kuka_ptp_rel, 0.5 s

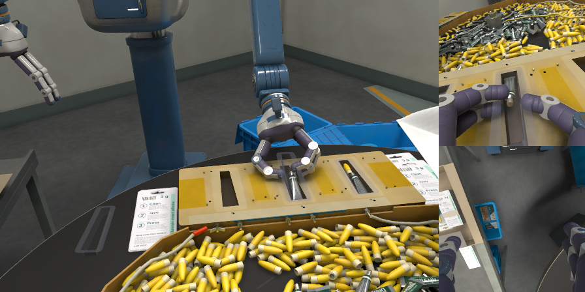R joints 131 -17 65 12 -64 -81, 642 -83 181, 0 -1 -100, 1 100 -1, 126, tips 0 -75 146, 12 74 147, -12 74 147. L joints 112 31 81 -23 33 75, 738 466 52, 87 14 -47, 4 -97 -22, 16, tips 0 19 130, 12 -11 129, -12 -17 132. Torso joints 656. Camera 1341 406 460, -86 -10 -49, -9 100 -5

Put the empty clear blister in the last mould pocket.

L: PTP_REL {A1 0.52, A2 0.37, A3 0.14, A4 -0.73, A5 -0.40, A6 4.38}
L: GRIP(46.9)
L: SET_thumb({thumb_x 0.0, thumb_y 14.2, thumb_z 1.2})
L: SET_index({index_x 0.0, index_y -20.5, index_z 2.0})
L: SET_middle({middle_x 0.0, middle_y -14.8, middle_z -0.1})
